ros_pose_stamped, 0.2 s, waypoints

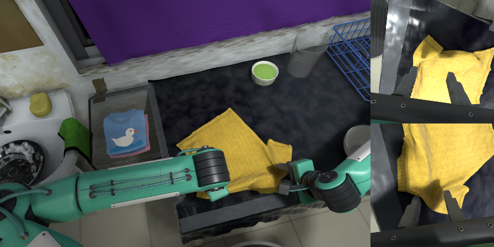R 399 -107 797, 55 11 -83, 83 -1 55, 42. L 420 117 854, 20 -11 -97, 97 13 19, 52. Base. Camera 205 209 1536, 52 -9 -85, -25 -97 -6
right_pose: {position: {x: 0.3986, y: -0.1066, z: 0.7967}, orientation: {x: 0.666, y: 0.686, z: 0.242, w: 0.166}}
right_gripper: {position: 0.0416}
left_pose: {position: {x: 0.4196, y: 0.1175, z: 0.8545}, orientation: {x: 0.658, y: 0.744, z: 0.027, w: 0.111}}
left_gripper: {position: 0.0524}
base: {forward: 0.0000, left: 0.0000, turn_left: 0.000}

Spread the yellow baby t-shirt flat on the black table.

right_pose: {position: {x: 0.4026, y: -0.1058, z: 0.8195}, orientation: {x: 0.675, y: 0.688, z: 0.219, w: 0.150}}
right_gripper: {position: 0.0436}
left_pose: {position: {x: 0.4371, y: 0.1245, z: 0.8568}, orientation: {x: 0.649, y: 0.754, z: 0.020, w: 0.099}}
base: {forward: -0.0001, left: 0.0000, turn_left: 0.000}
